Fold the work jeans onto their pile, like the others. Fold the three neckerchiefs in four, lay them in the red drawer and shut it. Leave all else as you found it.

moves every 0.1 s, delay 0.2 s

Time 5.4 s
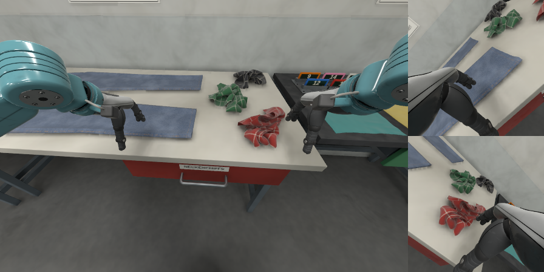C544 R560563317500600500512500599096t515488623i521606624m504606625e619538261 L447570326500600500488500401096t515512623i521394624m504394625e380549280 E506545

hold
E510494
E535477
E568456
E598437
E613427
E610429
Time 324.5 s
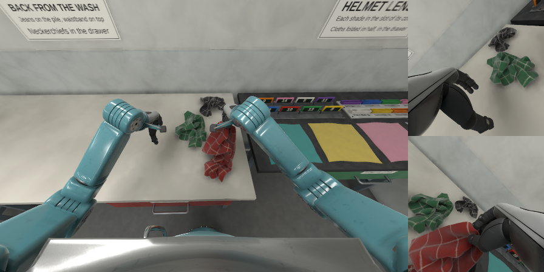C551 R522602344499599514499486599000t517544622i524556625m505553623e575596277 L453611341500600500503500400069t515495624i521411625m504410625e413600269 E500552

R498458497508498500500
R498458498510498501500
R498458499512498501500e501487513
R499458499513498501500e502486513
R499459499512498501500e501486513
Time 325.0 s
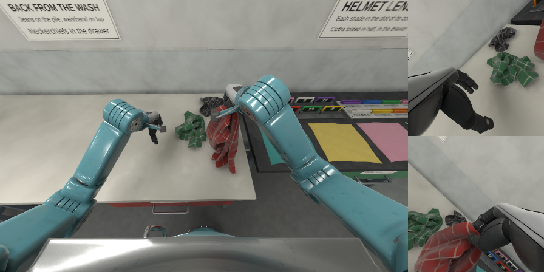C551 R520580342498596529496471596000t517544622i524556625m505553623e572591284 L453611341500600500503500400069t515495624i521411625m504410625e413600269 E500552

R498459499512498502500
R498458499513498502500
R499458499513497501500
R499458500513497501500t502523489
R499458501512498501500
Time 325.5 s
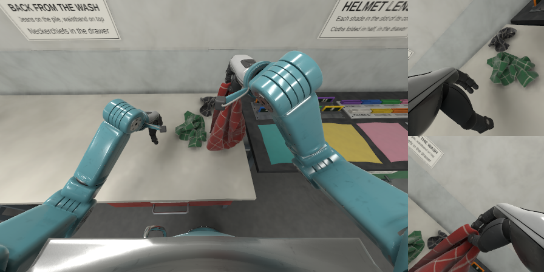C551 R520558342494586550493450586000t517544622i524556625m505553623e572584291 L453611341500600500503500400069t515495624i521411625m504410625e413600269 E500552

R499458501512498502500
R499458501513498502500i496482492
R499461502512498501500t502523488e502482510
R500465502510498501500
R500472502508498501500i499481492
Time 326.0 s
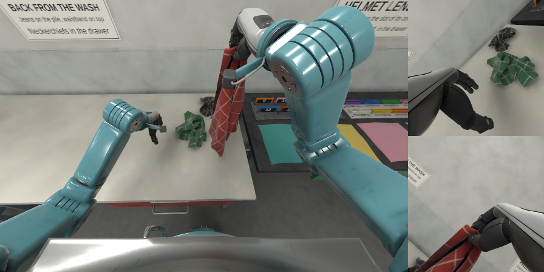C551 R519535343490573568491432572000t516544622i522557625m505553623e571575297 L453611341500600500503500400069t515495624i521411625m504410625e413600269 E500552

R500480502507499501500
R500489501
R500496500
hold
hold
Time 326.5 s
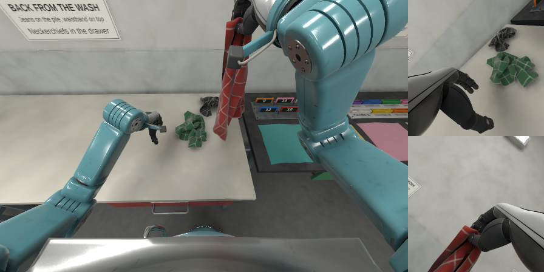C551 R519524344488565575490424564000t517544622i523557625m505553623e571569300 L453611341500600500503500400069t515495624i521411625m504410625e413600269 E500552

hold
hold
hold
hold
hold
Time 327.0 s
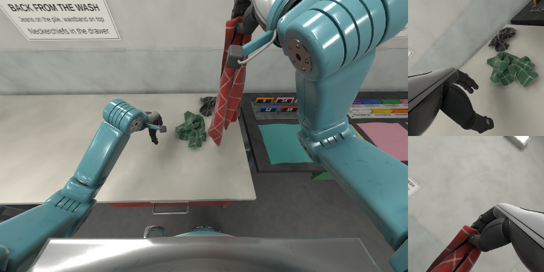C551 R519524344488565575490424564000t517544622i523557625m505553623e571569300 L453611341500600500503500400069t515495624i521411625m504410625e413600269 E500552

hold
hold
hold
hold
hold
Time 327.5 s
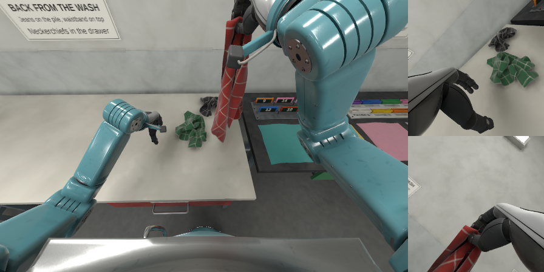C551 R519524344488565575490424564000t517545622i523557625m505553623e571569300 L453611341500600500503500400069t515495624i521411625m504410625e413600269 E500552

hold
hold
hold
hold
hold
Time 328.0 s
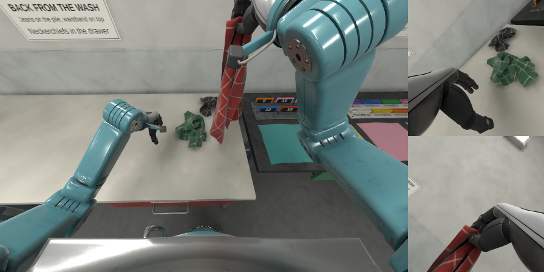C551 R519524344488565575490424564000t517545622i523557625m505553623e571569300 L453611341500600500503500400069t515495624i521411625m504410625e413600269 E500552

hold
hold
hold
hold
hold
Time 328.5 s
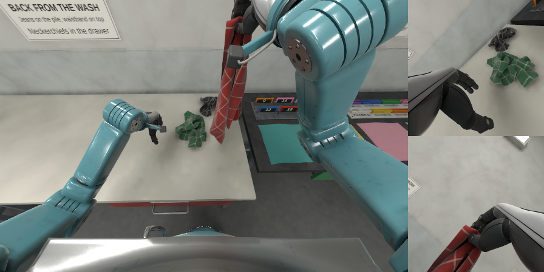C551 R519524344488565575490424564000t517545622i523557625m505553623e571569300 L453611341500600500503500400069t515495624i521411625m504410625e413600269 E500552

hold
hold
hold
hold
hold
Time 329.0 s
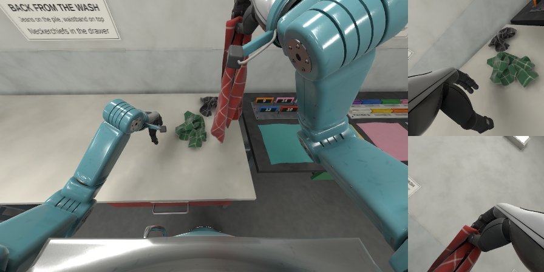C551 R519524344488565575490424564000t517545622i523557625m505553623e571569300 L453611341500600500503500400069t515495624i521411625m504410625e413600269 E500552

hold
hold
hold
hold
hold
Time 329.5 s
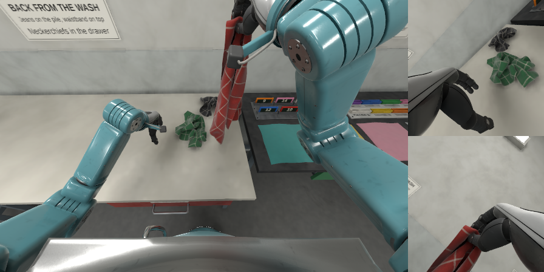C551 R519524344488565575490424564000t517545622i523557625m505553623e571569300 L453611341500600500503500400069t515495624i521411625m504410625e413600269 E500552

hold
hold
hold
hold
hold
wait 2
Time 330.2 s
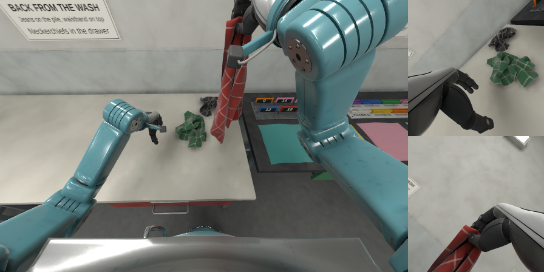C551 R519524344488565575490424564000t517545622i523557625m505553623e571569300 L453611341500600500503500400069t515495624i521411625m504410625e413600269 E500552

hold
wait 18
B500501500
B500505500
B499512500
B498520500
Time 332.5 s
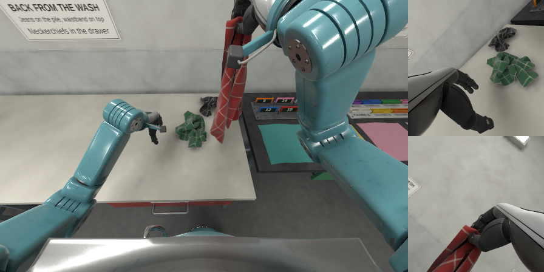C551 R519524344488565575491424564000t517545622i523557625m505553623e571569300 L453611341500600500503500400069t515495624i521411625m504410625e413600269 E500552

B498527499
B498533499
B498539499
B497545499
B496551499
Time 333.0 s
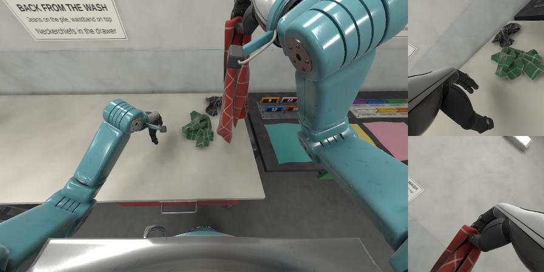C551 R519524344488565575491424564000t517545622i523557625m505553623e569569300 L453611341500600500503500400069t515495624i521411625m504410625e410600269 E500552

B496556499
B496560499
B496563499
B496566499
B495569499
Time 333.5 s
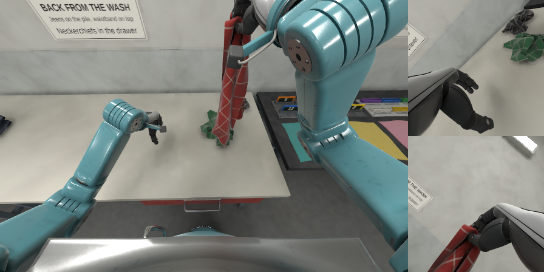C552 R519524344488565575491424564000t517545622i523557625m505553623e568569299 L453611341500600500503500400069t515495624i521411625m504410625e409600269 E500552

B495571499
B495571499
B495571499
B495571499
B495570498
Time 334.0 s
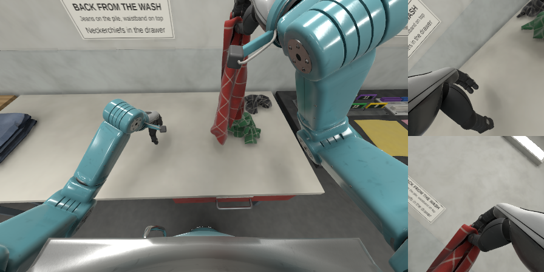C551 R519524344488565575490424564000t517545622i523557625m505553623e571569300 L453611341500600500503500400069t515495624i521411625m504410625e413600269 E500552

B496568498
B496565499
B496562499
B496558499
B496554499
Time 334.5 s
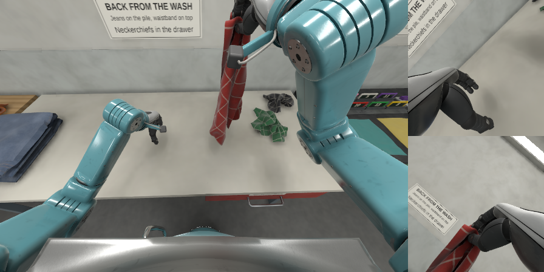C551 R519524344488565575490424564000t517545622i523557625m505553623e571569300 L453611341500600500503500400069t515495624i521411625m504410625e413600269 E500552

B496548499
B497542499
B498537500
B498531500
B498523500
